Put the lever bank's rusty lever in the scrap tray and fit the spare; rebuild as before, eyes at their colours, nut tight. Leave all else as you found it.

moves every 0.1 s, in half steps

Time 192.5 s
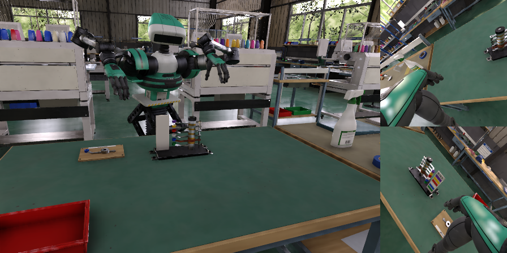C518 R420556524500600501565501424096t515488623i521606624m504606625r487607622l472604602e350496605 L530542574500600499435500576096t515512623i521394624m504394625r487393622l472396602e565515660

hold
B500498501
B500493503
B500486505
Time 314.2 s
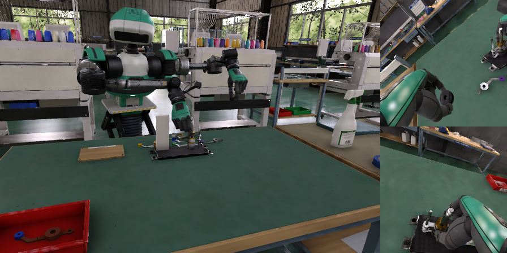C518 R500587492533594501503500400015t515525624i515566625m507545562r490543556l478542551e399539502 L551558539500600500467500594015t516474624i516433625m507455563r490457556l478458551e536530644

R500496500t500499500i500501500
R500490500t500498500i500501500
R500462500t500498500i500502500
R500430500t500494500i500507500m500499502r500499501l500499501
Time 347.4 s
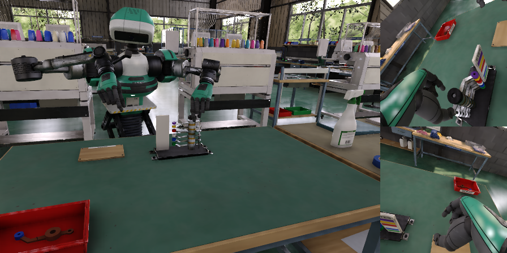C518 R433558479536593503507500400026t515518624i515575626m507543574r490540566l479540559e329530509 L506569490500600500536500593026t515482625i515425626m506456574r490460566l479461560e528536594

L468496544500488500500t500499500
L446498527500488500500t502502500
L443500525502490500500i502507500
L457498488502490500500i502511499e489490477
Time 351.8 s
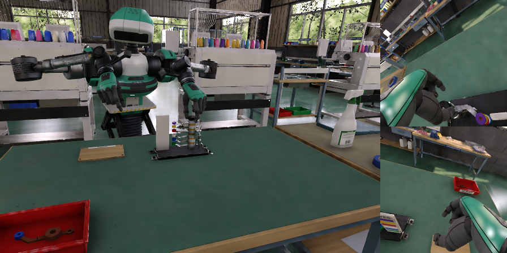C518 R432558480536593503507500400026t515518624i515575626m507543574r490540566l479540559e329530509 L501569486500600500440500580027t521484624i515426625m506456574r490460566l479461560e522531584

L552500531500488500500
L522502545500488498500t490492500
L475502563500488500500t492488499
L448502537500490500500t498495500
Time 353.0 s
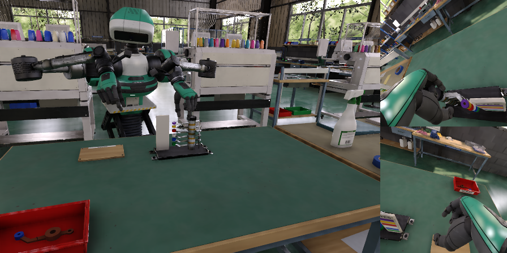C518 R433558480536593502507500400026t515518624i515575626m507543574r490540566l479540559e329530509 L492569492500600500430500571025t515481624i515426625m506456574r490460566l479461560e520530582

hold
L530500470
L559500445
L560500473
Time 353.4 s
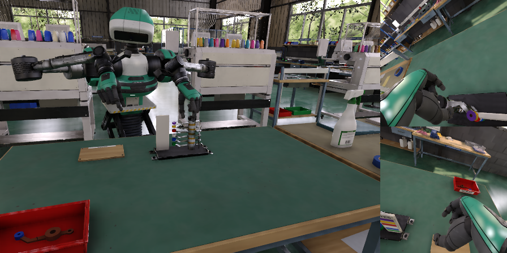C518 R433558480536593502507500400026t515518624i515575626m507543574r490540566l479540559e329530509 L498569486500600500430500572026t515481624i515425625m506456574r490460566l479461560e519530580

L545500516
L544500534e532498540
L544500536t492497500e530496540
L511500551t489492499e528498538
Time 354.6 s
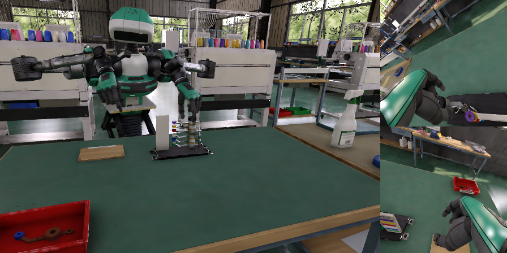C518 R432558480536593502507500400026t515518624i515575626m507543574r490540566l479540559e329530509 L498569486500600500430500571025t515481624i515426625m506456574r490460566l479461560e518530580

L549502519i500499500e526496529
L546500533
L544500534t492497500i500499500
L509502551t490491500
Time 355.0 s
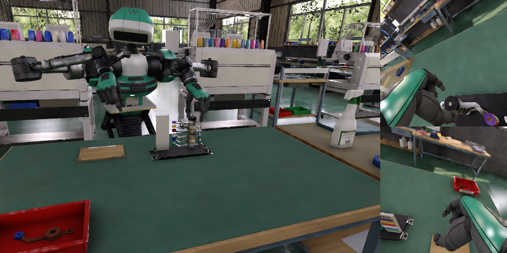C518 R432558480536593502507500400026t515518624i515575626m507543574r490540566l479540559e329530509 L506569490500600500430500572034t519490625i515425625m506456574r490460566l479461560e524530587

L465502558t493488499
L447500525t499496499
L451498483t502500500
L452500467e470492460
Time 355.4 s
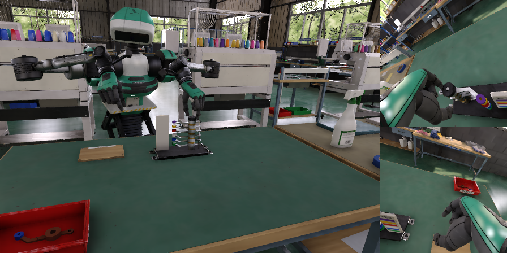C518 R433558480536593502507500400026t515518624i515575626m507543574r490540566l479540559e329530509 L499569496500600500429501571027t514480624i513419625m506456574r490460566l479461560e524531587

L454500465
L493498454i502511500
L539498444i501509500
L555500477i500502500
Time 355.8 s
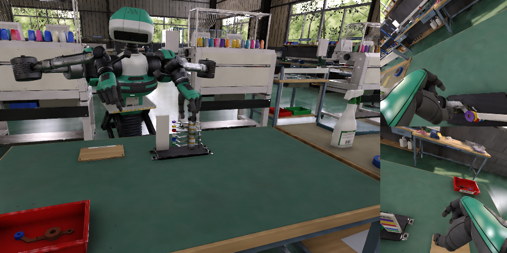C518 R432558480536593502507500400026t515518624i515575626m507543574r490540566l479540559e329530509 L498569486500600500430500572025t515481624i515426625m506456574r490460566l479461560e518530580

L549502519i500499500
L546500533t499500500
L544500534t492497500e530496538
L509502549t489491499
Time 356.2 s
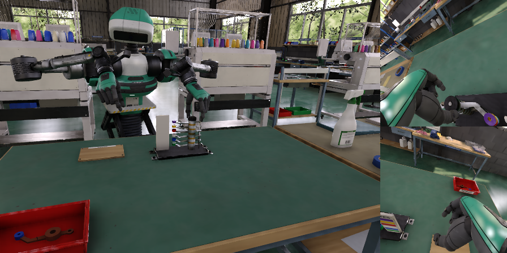C518 R432558480536593502507500400026t515518624i515575626m507543574r490540566l479540559e329530509 L506569490500600500430500572034t519490625i515425625m506456574r490460566l479461560e524531587

L465502558t493488499
L447500525t499496499
L451498483t502500500
L452498467
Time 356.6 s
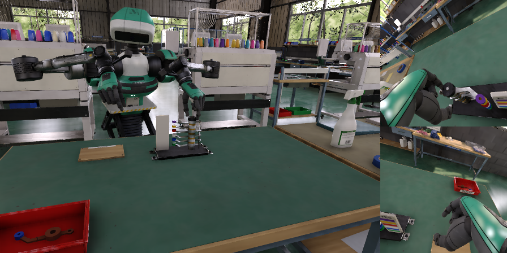C518 R433558480536593502507500400026t515518624i515575626m507543574r490540566l479540559e329530509 L499570496500600500429500571027t513480624i513419626m506456574r490460566l479461560e524531587

L454498467
L493498454i503511500e474492469
L539498444i501509499e479492477
L555498475t500501500i500502500
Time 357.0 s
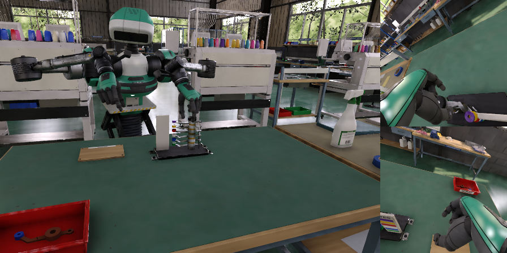C518 R432558480536593502507500400026t515518624i515575626m507543574r490540566l479540559e329530509 L498569486500600500430500571025t515481624i516426625m506456574r490460566l479461560e519530580

L549502517i499499500
L546500533
L544500536i500499500
L511502553t486495500
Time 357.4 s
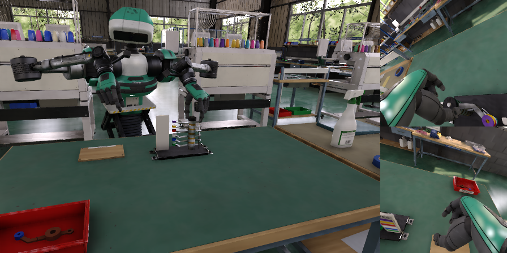C518 R432558480536593503507500400026t515518624i515575626m507543574r490540566l479540559e328530510 L505569490499600500430500572034t528490624i515425625m506456574r490460566l479461560e523531586

L472502565t484490500e522496531
L450500527
L453498483t500499500
L452498465t502501500
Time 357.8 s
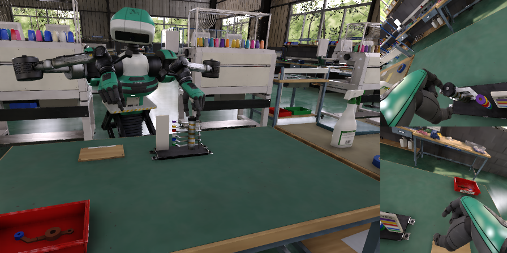C518 R433558480536593502507500400026t515518624i515575626m507543574r490540566l479540559e329530509 L499570496500600500429500571027t513480624i513419625m506456574r490460566l479461560e524530588

L452500469
L480500471i502511500
L518498473t501499500i501501500
L538498494t501488498i501507499m500500499r500500499l500500499
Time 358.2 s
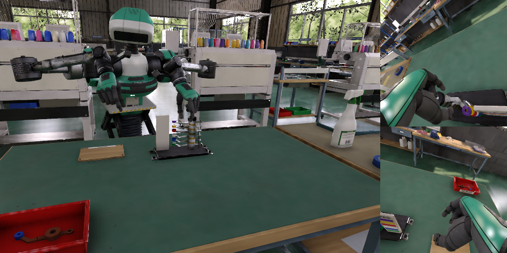C518 R432558480536593502507500400026t515518624i515575626m507543574r490540566l479540559e329530509 L495570489500600500430500572026t515481624i515424625m506456574r490460566l479461560e520531582

L537500516t501498500i500503500m500500501r500500501l501500500
L523502517t500497500i499505500m500500501r500500501
L508502508t499503501i499503501
L500502502t499502500i500505500
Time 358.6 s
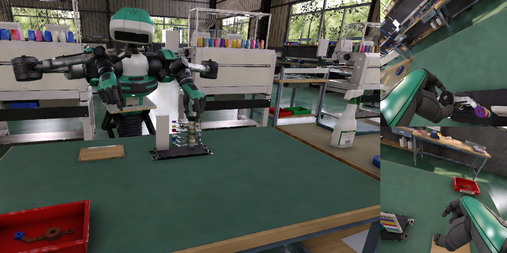C518 R433558480536593502507500400026t515518624i515575626m507543574r490540566l479540559e329530509 L501570491500600500430500572019t515477624i515429626m506457575r490460566l479461560e523531585

Li500506500
Lt500501500i500507500
Lt501493499i501508498m500500499r500500499
Lt502476494i504522492m500500497r500500497l500500498
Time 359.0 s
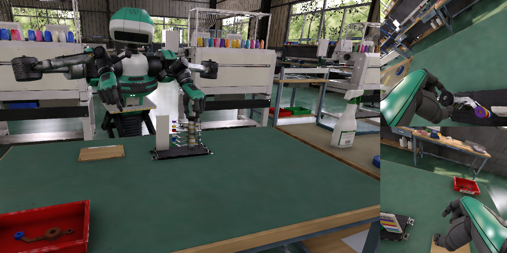C518 R433558480536593503507500400026t515518624i515575626m507543574r490540566l479540559e329530509 L501570491500600500430500572018t515478624i515433626m506456575r490460566l479461560e523531585

Lt504462485i507536482l500500497
L498498502500504500500t505457480i508542476m500500497r500500497
L500498502500522500500m500500497r500500497l501500497e509494513
L500498502500540500500t506457480i509542476m500500497r500500497
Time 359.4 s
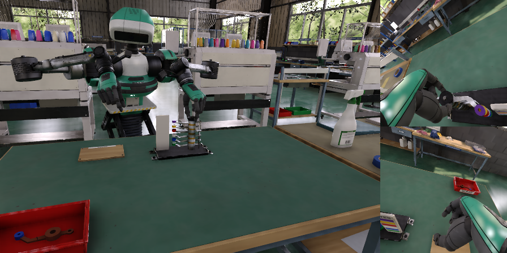C518 R433558480536593503507500400026t515518624i515575626m507543574r490540566l479540559e329530509 L501570491500600500435500576013t516474624i515434625m506456571r490460562l479461556e524531587

L500498502500550500500m500500497r500500497l500499498
L500498500500552502500t502458480i509543476m500500497r500500497l500500498
L498498498500552502500
L496498498498550500500t497460480i509544475m500500497r500499498l500499498
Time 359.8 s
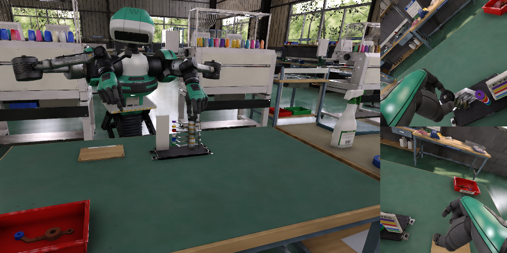C518 R433558480536593502507500400026t515518624i515575626m507543574r490540566l479540559e329530509 L501570492500600501467499594012t522473624i515434625m506456567r491460559l479461553e527533592

L496498498498538500500
L498498498500524502500m500500497r499499498
L498498498500520502500e502496504
L496498498500518500500t495460481m500499498r499499499l500499499
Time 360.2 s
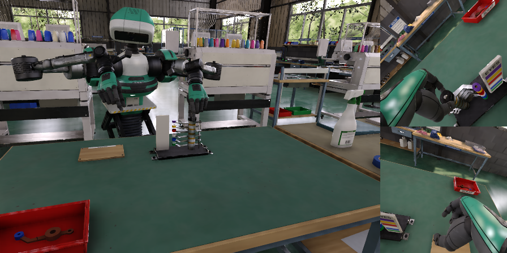C518 R433558480536593502507500400026t515518624i515575626m507543574r490540566l479540559e329530509 L501570491500600500488500599012t523472624i515434625m506456564r490459557l479459552e528534595

L498500500500498500500
Lt493460480r500498499
hold
hold
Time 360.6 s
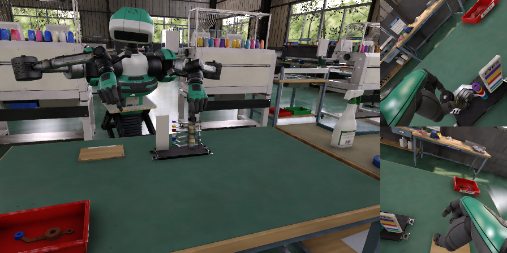C518 R433558480536593502507500400026t515518624i515575626m507543574r490540566l479540559e329530509 L501570491500600500487500599013t522472624i515434625m506455562r490457556l478458551e528533595

hold
L500498498t497467486i507538482
Lt497487496i503516495
L500496500t499500500i500499500
L498488500t499501500i500498500
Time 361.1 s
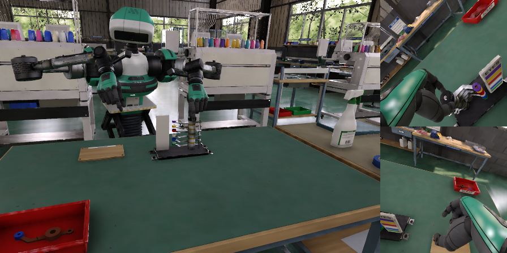C518 R433558480536593503507500400026t515518624i515575626m507543574r490540566l479540559e329530509 L501570491500600500487500599016t522475624i515432625m506455562r490457556l478458551e528533595

L498458500t499501500i500498500
L502426504500498500500t500501500i500498500
L515416521500494500500t498505500i500495500m500501503r500501502l500501501
L532422542500490500500t496507500i500493500m500501507r500503503l500502504
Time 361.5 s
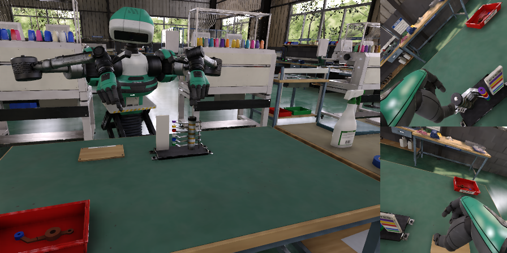C518 R433558480536593503507500400026t515518624i515575626m507543574r490540566l479540559e329530509 L503555494500600500485500599021t521478624i515428625m506456564r490458557l478459552e529528595

L549442565500484500500t495505500i500495500m500501508r500502506l500501503
L558462579502480500500t496503500m500500506r500501504l501501505
L560474579502480500500t497501500m500500505
L552480569502482500500r500500502l501501504
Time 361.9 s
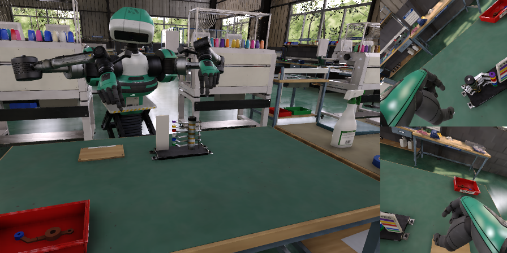C518 R433558480536593503507500400026t515518624i515575626m507543574r490540566l479540559e329530509 L515547510500600500471500596026t516482624i515425625m506457573r490460562l479461557e534526609

L530488542502488500500r500500502l500500502
L509496515r500500502l500500502
Lr500500502
Lr500500502
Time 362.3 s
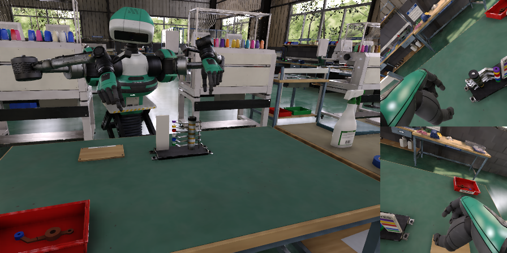C518 R433558480536593503507500400026t515518624i515575626m507543574r490540566l479540559e329530509 L517546514500600500468500595026t515482624i515425625m506457574r490460565l479461560e535526613

hold
hold
hold
hold
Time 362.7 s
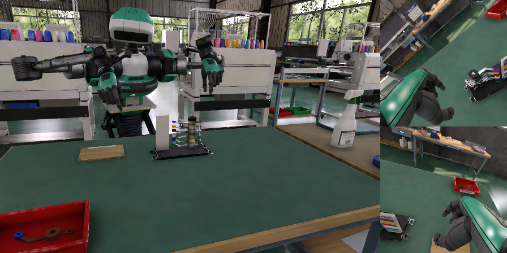C518 R433558480536593502507500400026t515518624i515575626m507543574r490540566l479540559e329530509 L517546514500600500468500595026t515482624i515425625m506457574r490460566l479461560e535526613

hold
hold
hold
hold
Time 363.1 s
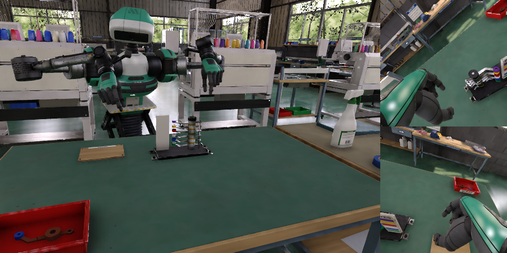C518 R433558480536593503507500400026t515518624i515575626m507543574r490540566l479540559e329530509 L517546514500600500468500595026t515482624i515425625m506457574r490460566l479461560e535526613

done
